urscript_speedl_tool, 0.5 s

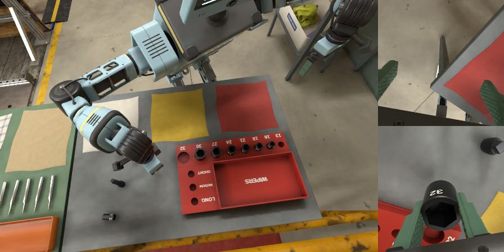R -168 683 165, 2 100 2, -65 0 76, 40. L 437 573 498, 0 100 0, -84 0 -55, 110. Base. Camera 775, -5 91 41, 100 6 0

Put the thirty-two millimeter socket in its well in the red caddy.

speedl(in_tool([-0.163, -0.065, 0.010, 0.00, 0.01, -0.32]), a=5) # right
rq_move(172) # right
speedl(in_tool([0.000, 0.000, 0.000, 0.00, 0.00, 0.00]), a=5) # left
rq_move(0) # left
set_base([0.000, 0.000, 0.000])
